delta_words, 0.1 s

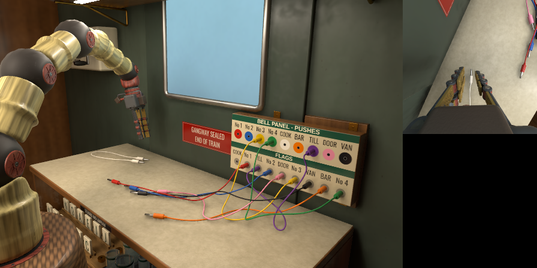R -254 348 1325, 20 98 -6, -28 0 -96, 28. Base. Camera 486, 0 25 97, 100 -1 0

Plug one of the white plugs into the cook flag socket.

R left 29 down 29 away 36 cw 4 B500500500
